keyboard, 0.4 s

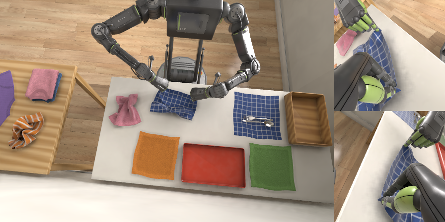R -24 1080 488, 0 100 1, 96 0 -27, 0, tips 15 39 125, 17 51 126, 6 45 63, -10 43 56, -22 41 51. L 181 1080 423, 1 100 0, 97 -1 -22, 0, tips 11 -40 125, 17 -51 126, 6 -45 63, -10 -42 56, -22 -42 51. Base. Camera 1125, 0 96 29, 100 0 0

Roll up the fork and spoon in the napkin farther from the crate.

R> a1 r5 s3 L> a1 r5 s3 ring 0 -1 0
